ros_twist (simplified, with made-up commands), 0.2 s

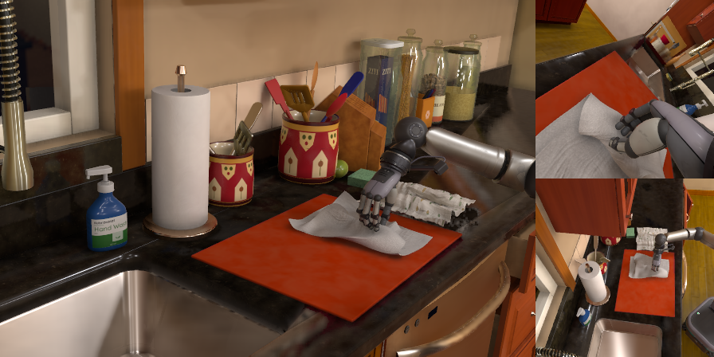R 379 -449 962, 0 0 -100, 83 56 0, 13, tips 13 25 105, 18 50 106, 3 51 105, -10 50 103. Camera 818 771 1487, -16 -93 -33, -99 15 5

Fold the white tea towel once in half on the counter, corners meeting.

twist: {linear: {x: 0.000, y: 0.000, z: 0.000}, angular: {x: 0.00, y: 0.00, z: 0.00}}
gripper: {position: 0.002}
thumb: {thumb_x: 0.000, thumb_y: 0.016, thumb_z: 0.000}
index: {index_x: 0.000, index_y: -0.019, index_z: 0.000}
middle: {middle_x: 0.000, middle_y: -0.014, middle_z: 0.000}
ring: {ring_x: 0.000, ring_y: -0.018, ring_z: -0.005}
